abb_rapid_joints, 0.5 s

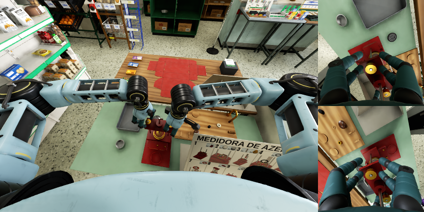R joints 83 38 -96 130 -100 86 129, 317 -76 254, 0 0 -100, -81 59 0, 34, tips 18 -26 131, 19 25 130, -19 26 131, -19 -26 131. L joints 80 34 -91 120 -101 88 51, 358 62 254, 0 0 -100, 81 -59 0, 34, tips 19 25 131, 19 -25 131, -19 -26 131, -19 26 131. Torso joints 803. Base. Camera 124 -2 730, 55 -1 -84, -2 -100 0
T_ROB_R: MoveAbsJ [83.4,37.5,-95.7,130.1,-100.3,85.8,129.2], vmax, fine, tool0;
T_ROB_R: g_MoveTo 34.0;
T_ROB_R: Set_thumb [18.5,-25.6,131.1];
T_ROB_R: Set_index [18.6,24.7,130.5];
T_ROB_R: Set_middle [-18.6,26.3,131.2];
T_ROB_R: Set_ring [-18.6,-26.2,131.4];
T_ROB_L: MoveAbsJ [80.1,33.5,-91.2,120.3,-100.8,88.4,50.9], vmax, fine, tool0;
T_ROB_L: g_MoveTo 34.1;
T_ROB_L: Set_thumb [18.6,25.2,130.6];
T_ROB_L: Set_index [18.6,-25.2,130.7];
T_ROB_L: Set_middle [-18.6,-26.3,131.1];
T_ROB_L: Set_ring [-18.6,26.4,130.9];
Set_torso [802.8];
Set_base [0.0,0.0,0.0];

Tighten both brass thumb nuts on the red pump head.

T_ROB_R: MoveAbsJ [86.9,37.2,-98.2,126.4,-98.2,83.4,60.8], vmax, fine, tool0;
T_ROB_R: g_MoveTo 34.5;
T_ROB_R: Set_thumb [18.5,-25.5,130.7];
T_ROB_R: Set_index [18.6,25.2,130.6];
T_ROB_R: Set_middle [-18.6,26.2,131.2];
T_ROB_R: Set_ring [-18.6,-26.0,131.5];
T_ROB_L: MoveAbsJ [76.5,34.3,-88.6,124.4,-102.7,91.2,118.9], vmax, fine, tool0;
T_ROB_L: g_MoveTo 34.8;
T_ROB_L: Set_thumb [18.6,25.4,130.6];
T_ROB_L: Set_index [18.6,-25.4,130.6];
T_ROB_L: Set_middle [-18.6,-26.0,131.1];
T_ROB_L: Set_ring [-18.6,25.9,130.9];
Set_base [-0.1,-0.2,0.0];
